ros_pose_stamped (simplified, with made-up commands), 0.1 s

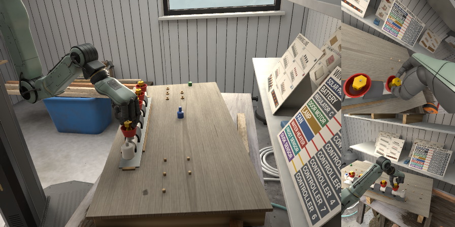R 418 -283 850, 1 0 -100, 71 -70 1, 16, tips 20 32 148, 23 79 150, 8 54 83, -14 50 75. Base. Camera 396 -1098 1264, 19 88 -44, 97 -24 -7
pose: {position: {x: 0.4180, y: -0.2834, z: 0.8500}, orientation: {x: 0.923, y: 0.384, z: 0.004, w: 0.004}}
gripper: {position: 0.0159}
thumb: {thumb_x: 0.0200, thumb_y: 0.0318, thumb_z: 0.1484}
index: {index_x: 0.0229, index_y: 0.0795, index_z: 0.1498}
middle: {middle_x: 0.0083, middle_y: 0.0541, middle_z: 0.0833}
ring: {ring_x: -0.0137, ring_y: 0.0501, ring_z: 0.0752}
base: {forward: 0.0000, left: 0.0000, turn_left: 0.000}

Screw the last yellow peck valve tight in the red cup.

pose: {position: {x: 0.4180, y: -0.2834, z: 0.8502}, orientation: {x: 0.923, y: 0.384, z: 0.004, w: 0.004}}
gripper: {position: 0.0070}
thumb: {thumb_x: 0.0035, thumb_y: 0.0389, thumb_z: 0.1485}
index: {index_x: 0.0377, index_y: 0.0728, index_z: 0.1499}
middle: {middle_x: 0.0083, middle_y: 0.0540, middle_z: 0.0829}
ring: {ring_x: -0.0137, ring_y: 0.0496, ring_z: 0.0749}
